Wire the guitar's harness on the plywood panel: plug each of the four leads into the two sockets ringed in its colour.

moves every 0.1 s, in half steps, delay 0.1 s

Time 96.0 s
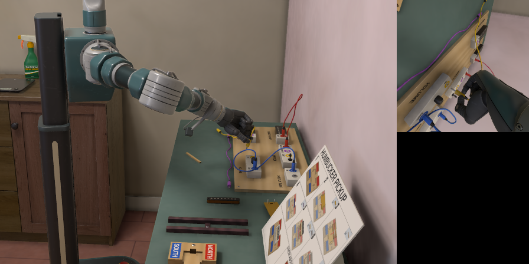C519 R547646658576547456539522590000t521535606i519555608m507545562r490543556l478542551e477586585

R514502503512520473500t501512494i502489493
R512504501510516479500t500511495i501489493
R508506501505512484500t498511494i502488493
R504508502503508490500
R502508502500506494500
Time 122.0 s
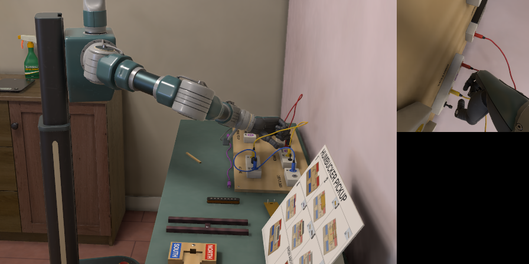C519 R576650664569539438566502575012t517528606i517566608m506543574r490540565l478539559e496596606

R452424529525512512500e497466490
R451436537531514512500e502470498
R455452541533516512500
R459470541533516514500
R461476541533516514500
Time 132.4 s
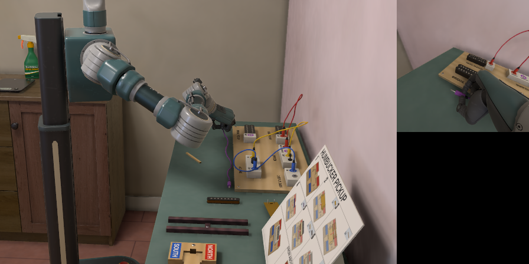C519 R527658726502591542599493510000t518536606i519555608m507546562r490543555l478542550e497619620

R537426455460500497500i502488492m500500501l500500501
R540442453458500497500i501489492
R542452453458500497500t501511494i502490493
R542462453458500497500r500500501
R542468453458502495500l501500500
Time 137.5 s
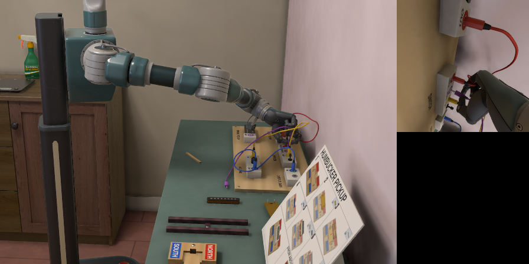C519 R580652670513543411599502515000t518535607i519554609m507546562r490543555l478542550e511596644

hold
hold
R498502504502500500500
R495502508504500500500
R495506510508500503500
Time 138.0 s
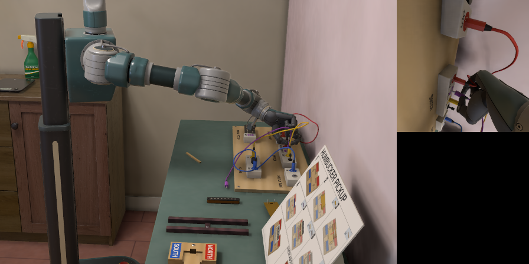C519 R580653670513544411599502515000t517535607i519554609m507546562r490543555l478542550e511596644

R495508512510500503500t502514492i503486490r500500501l501500501e500498502
R495510508512500501500t503516491i504484489
R494514504512500501500t503519489i504482487
R496514502t503521487i505480485
R496516502506500502500t504523485i506478483
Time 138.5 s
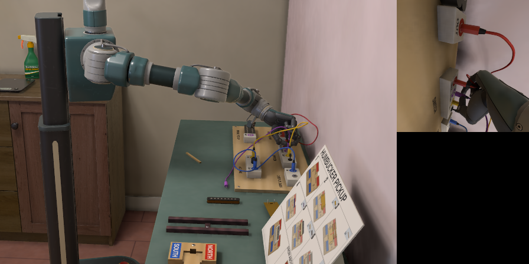C519 R580654672512552415599501515000t517536607i518555609m507546562r490543556l478542551e511596643

R496518502t505525483i506476480
R496520500
R496522502
R496524500
R496522500
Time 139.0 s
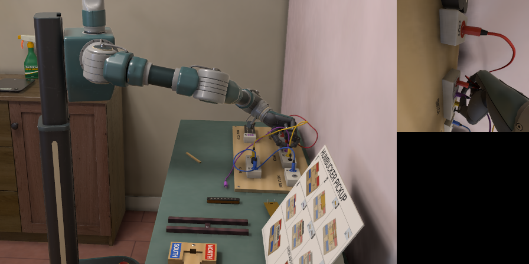C519 R580656672512553416599501515000t515536606i518555610m507546562r490543556l478542551e511597643

hold
hold
R498506500
R498494500
R498492500
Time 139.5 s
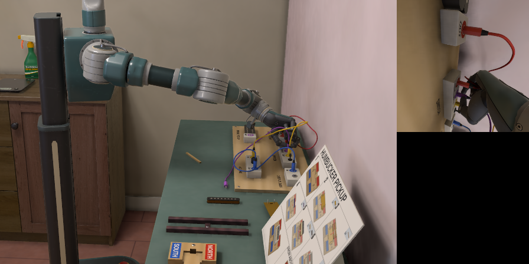C519 R580656672512554416599501515000t514536606i518555610m507546562r490543556l478542551e511597643

hold
hold
Rt505522485i505478482m500499501l500500501
R498496500t503511493i502490491m500499505r500500503l501498502
R498496502t502498499i500506497m500498509r500496506l501497504
Rt501492501i497511497m499500508r500497508l501498507
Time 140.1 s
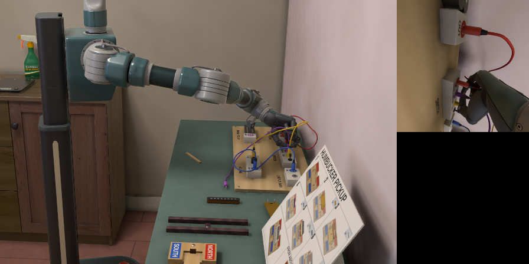C519 R580656672512553416599502515000t517535607i521555610m507545564r490543557l478542552e511597642

R498498506t499490502i492512498m499500506r500498506l500499506
R498496504i496508501m500500504r500500504
Rt500498499i499502500l500500502
Ri500499500
hold
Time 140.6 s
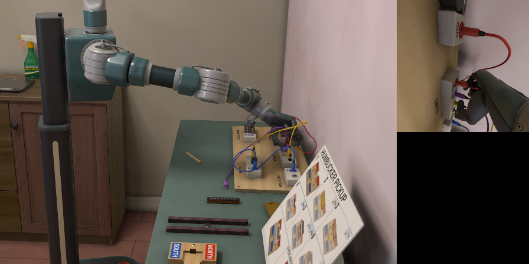C519 R580655672512553416599502515014t517527607i517567608m506544574r490540566l479539559e511597642

hold
R498496504
R495490510
R495482518
R494474522
R495456516500498502500
R494436506498496504500e501460488
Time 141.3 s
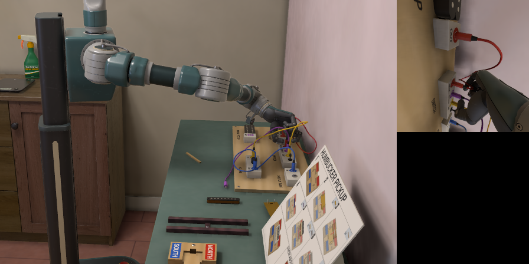C519 R579652675512554416599502515013t518527606i517567608m506544574r490540566l479539560e511595644

R489416491497488512500e498442466
R483410485497480520500
R478422478496474526500
R474442478496470526500
R472462476496470528500
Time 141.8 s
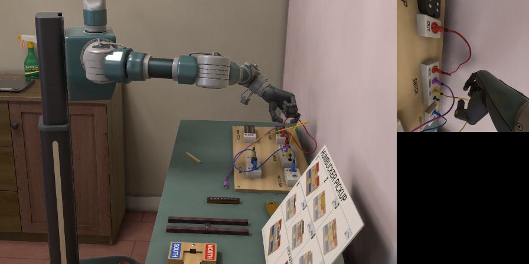C519 R576633673516553417595515528013t518527606i517567608m506544574r490540566l479539560e510583634

R472470476496472528500
R472478476496472528500
R472482476498472528500
R472488476498472528500
R472490474496472528500
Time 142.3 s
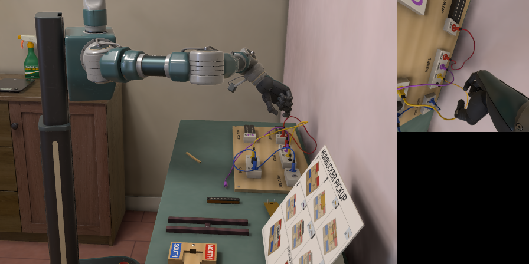C519 R570627667524555420578537550013t518527606i517567608m506544574r490540566l479539560e505577620

R470496474496472528500
R472496474496472528500
R472498476496472528500e477490464
R472500476496470528500
R470502476496470528500
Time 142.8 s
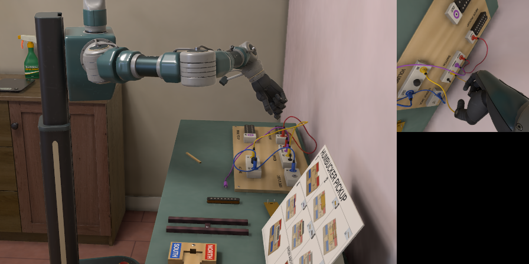C519 R563625660530559425552555565013t518527606i517567608m506544574r490540566l479539560e499575609

R472504474498472528500
R472506474498472528500
R472508474496472528500
R470508474496472528500
R470510474496472526500
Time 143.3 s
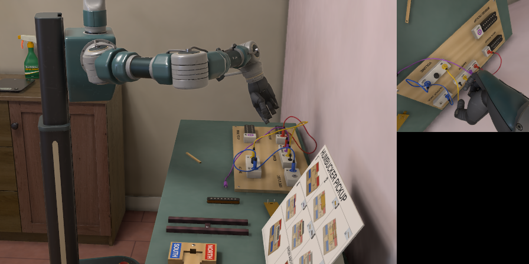C519 R557627653534565432519566572013t518527606i517567608m506544574r490540566l479539560e494575602

R472512474496470526500
R472512474496470528500
R472512474496472528500
R470514474496472528500
R470516474496472528500
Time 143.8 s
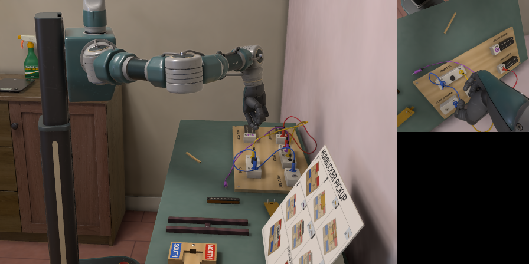C519 R550631647534571438485569571013t518527606i517567608m506544574r490540566l479539560e490576597

R472518476496472528500e494502494
R472518476496472528500e496502496
R472518474496470528500e496504496
R470520474496470528500
R470522474496472528500
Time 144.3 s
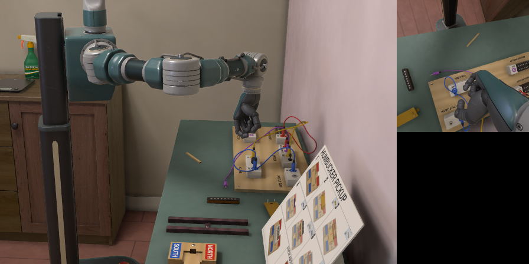C519 R543636640532577444451563560013t518527606i517567608m506544574r490540566l479539560e488577595

R472524474496472528500
R472526474496472528500
R472526474496472526500
R472528474496472526500
R474530474496470528500
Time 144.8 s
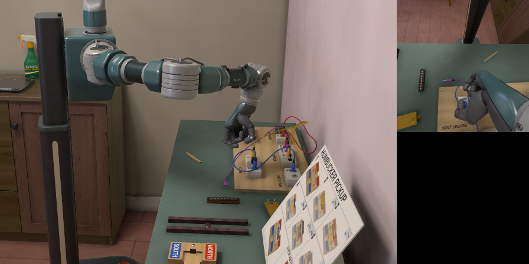C519 R536642633526582449424550542013t518527606i517567608m506544574r490540566l479539560e488580595

R474532474494470528500
R474538474494472528500
R474540476496472526500
R478542478496474524500
R483542481497478520500e511510511
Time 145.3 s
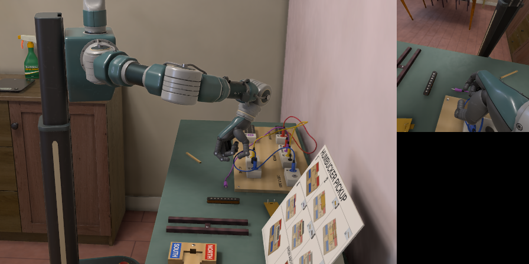C519 R529652626519586452407531518013t518527606i517567608m506544574r490540566l479539560e489584595

R489540487497484516500
R494534494499490510500
R496526498
R498516498
R498506500500500500500
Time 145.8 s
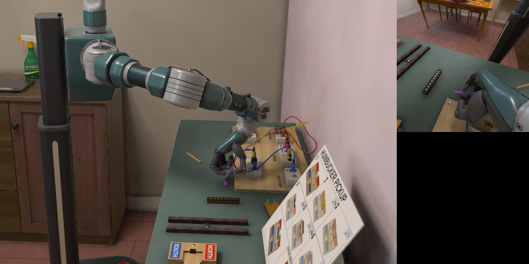C519 R527662623514587452402519506013t518527606i517567608m506544574r490540566l479539560e491587598

hold
hold
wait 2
R489510507500498500500
R481520513
R481530511500498500500
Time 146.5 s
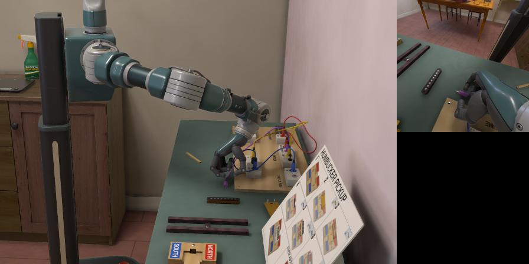C519 R527663623514587453402519505013t518527606i517567608m506544574r490540566l479539560e491587598

R487530507
R494526504
R498518502
hold
Rt498500501
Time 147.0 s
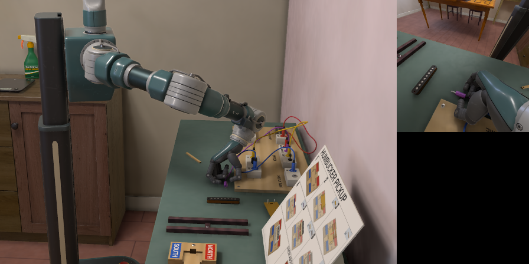C519 R524669625515587453402519504013t519527606i517567608m506544574r490540566l479539560e492590599

R498506500t498504501i500495500
hold
Rt498504501
Rt498503501i501495500
Rt498503501i501495500
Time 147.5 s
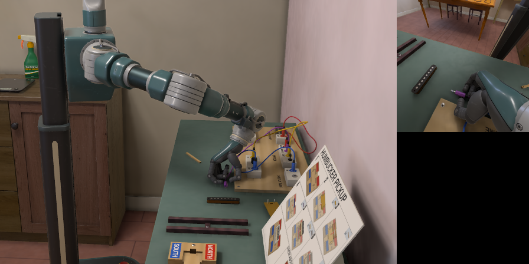C519 R525669625515587453402520504009t520530606i518562608m506544574r490540566l479539560e492590599

Rt498503501i501495500
Rt498503500i500495500
R496506500t498503500i500495500
Rt498504500i500495500
Rt499503499i501496498
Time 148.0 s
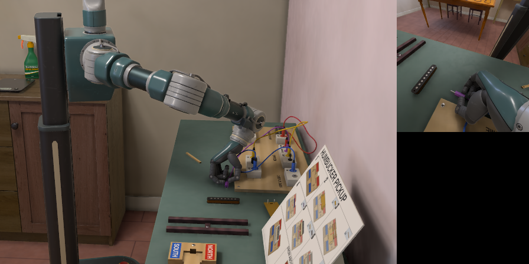C519 R525670625515587453402520504001t519533606i519555608m506544574r490540566l479539560e491590599

Rt500513494i503487492m500500498r500500498l500500498
Rt501522487i505480485m500500497r500500497
Rt501525484i505477482m500500497l501500497
Rm500500497r500500497
Rm500500497r500500497l501501497
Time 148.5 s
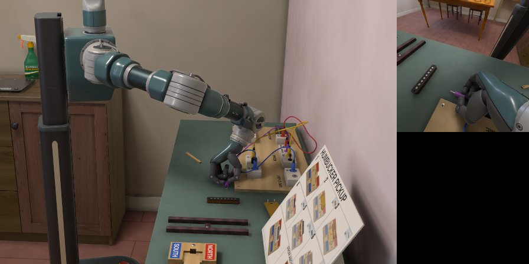C519 R525670625515587453402520504000t520534607i519554609m507544571r490540563l479539557e491590599

Ri505477482m500500497
Rt501526482m500500497r500500497l500500498
R498506500i505477481m500500497l500500498
Rt502526482i506477480m500500497r500501497l500500498
hold
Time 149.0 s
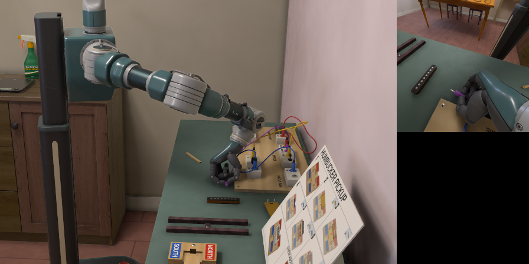C519 R524670625515587453402520504000t519535607i519553609m507544567r490540559l479540554e491590599

Rm500500497l500501498
Rm500501498r499501499
hold
hold
R498498500r500501499l500501500
R498490500
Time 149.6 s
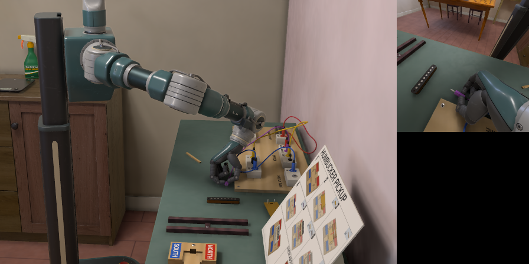C519 R524670625515587453402519504000t520535607i519553609m507545563r490542557l478541551e492590599

R498480500
R498470502t501522486i505479484m500500499r500501499l500500499
R498470502t500518489i504483487m500501498r500501498l500501499
R498476502t500514492i503487491
R498486502r500501499
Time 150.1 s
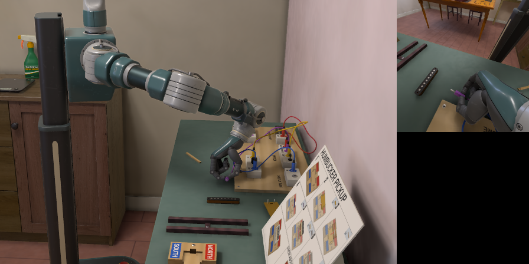C519 R525665624515587453402519504000t519535607i519554609m507545562r490543555l478542550e491589598

Rt500514493m500500501l500499500
hold
hold
Rr500500501l501500501
R496494502
R494484502
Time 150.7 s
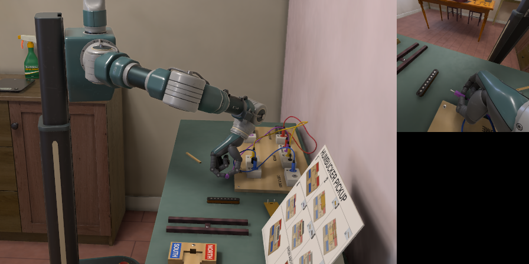C519 R525663624515587453402519504000t519535607i519554609m507546562r490544555l478542550e490588597

R493472508504502496500
R493462520511504491500e485480483
R497456536519508487500
R502456550525512484500
R508462559530514480500
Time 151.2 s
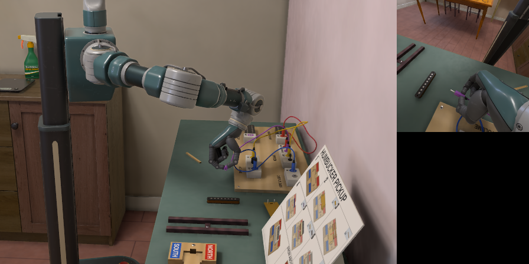C519 R524657628518589458403523508000t519535607i519554609m507546562r490544556l478542551e488585594

R510468561530516478500
R511472563532516478500t501515491i503486490
R513478563532516480500t501514492i503487491
R515482563532514480500t501515491i503486490
R515484563530514480500t501515492i503486491
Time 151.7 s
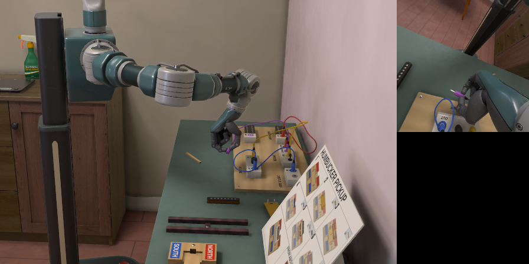C519 R527649644530593480411535529000t519535607i519554609m507546562r490544556l478542551e484583591

R515484563532514478500i503486490e489498491
R515486563532514478500t501518489i504484488e489500489
R515488563532514478500t501520487i504482486e489502491
R515490563532514478500t502522485i505480484
R517490563532514478500t502524484i505478482
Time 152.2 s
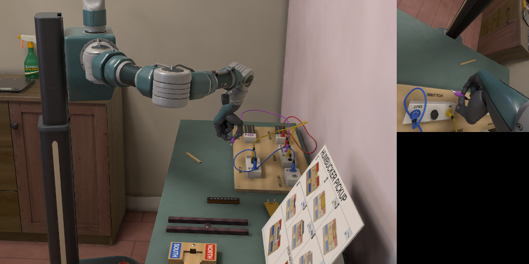C519 R533645661546589500423540549000t519535607i519554609m507546562r490544556l478542551e482583589

R517492563532514480500t503526482i506476480
R517494565532516480500
R517496565532516478500
R517494563530514478500
R517498563530514478500
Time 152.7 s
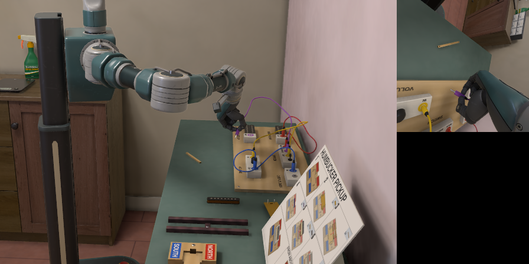C519 R538643678562577515438536569000t519535608i519554610m507546562r490544556l478542551e482586589

R519500566532514478500
R519502566532514478500e511518511
R521502564530516478500e517520517
R521504564530516478500
R521506568532514478500
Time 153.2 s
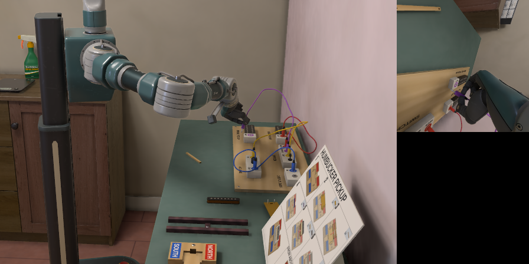C519 R545642694577559524454526585000t519535608i519554610m507546562r490544556l478542551e485591592

R521510568532514478500
R522512562530514478500
R520514554526512480500
R519516540521510484500
R516520529515508489500
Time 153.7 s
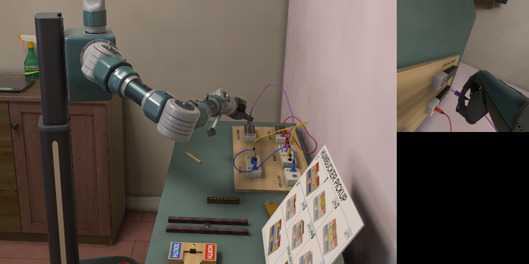C519 R551643710588538528467509594000t519535608i519554610m507546562r490544556l478542551e487611599

R513520517509506493500
R507514511504504496500t502524483i506477481
R504508504502502498500t502521486i505481485m500500499r499500499l500500499
R500504502t501516490i504485489l500501499
R498500502500500498500t500514492i503487491l500500499
